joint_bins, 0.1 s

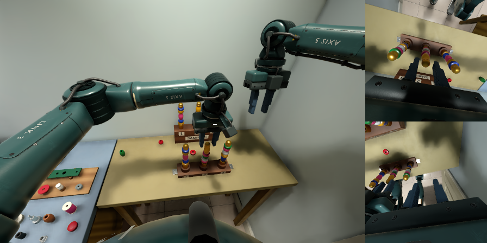R joints 112 30 -108 74 -65 99 28, 510 -199 1062, -20 -4 -98, 21 -98 0, 33. L joints 87 7 -86 86 -93 93 -89, 439 -45 958, 0 0 -100, -21 98 0, 33. Torso joints 393. Base. Camera 113 9 1330, 75 8 -65, 11 -99 0

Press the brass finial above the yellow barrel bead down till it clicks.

128 128 128 128 128 128 128 78 132 132 132 139 133 133 135 77 128 128 128 128
